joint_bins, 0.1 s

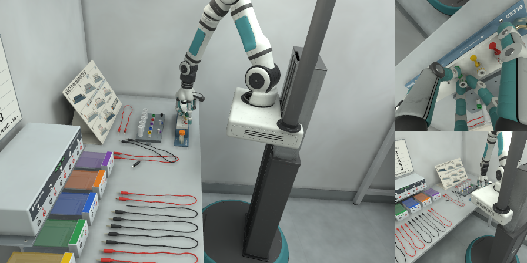R joints 24 26 133 2 20 -38, 406 -148 96, 2 1 -100, 98 21 2, 13, tips 0 -13 145, 90 -29 145, 9 12 146, -9 11 146, -90 -29 145. Torso joints 745. Base. Camera 143 1178 843, 12 -84 -53, -98 -19 9

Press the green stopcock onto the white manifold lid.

128 131 127 128 126 128 27 128 128 128 128 128 128 128 128 128 128 128 128 128 128 128 128 128 128 128
